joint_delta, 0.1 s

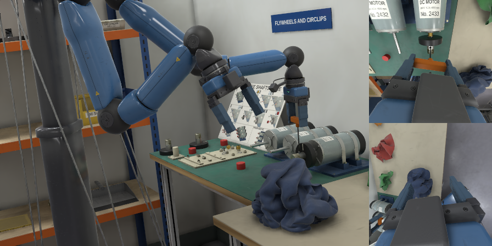R joints 12 6 125 0 -105 33, 506 -306 330, 43 -9 -90, -65 -72 -24, 94. L joints 1 38 56 0 -94 23, 651 227 205, 0 0 -100, 40 -91 0, 75. Torso joints 823. Camera 595 -1547 562, -19 97 -18, 98 17 -11

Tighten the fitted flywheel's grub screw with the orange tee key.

L501500499500501785490
